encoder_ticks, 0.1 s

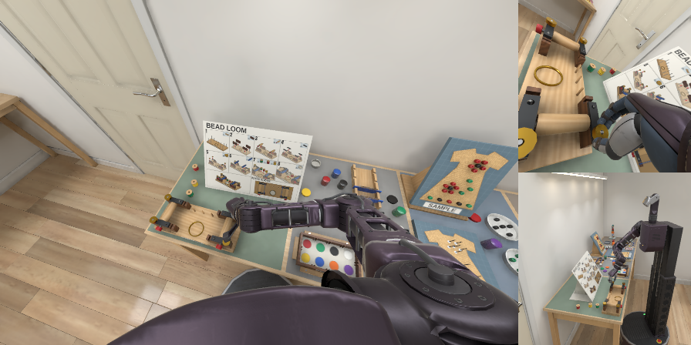R joints 39 26 -86 117 8 -75 65, 366 42 87, 0 1 -100, 90 44 0, 18, tips 11 25 104, 19 54 105, 6 56 105, -9 36 47, -18 35 42. Torso joints 788. Base. Head -8 55. Camera 122 -11 698, 57 -8 -82, -14 -99 0
2491,2348,1070,3374,2135,1197,2788,18,11,25,104,19,54,105,6,56,105,-9,36,47,-18,35,42,788,0,0,2048,1956,2673

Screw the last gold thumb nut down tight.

2512,2365,1059,3377,2169,1241,2739,19,11,23,104,19,56,105,6,58,105,-9,36,47,-18,34,43,788,0,0,2048,1955,2672
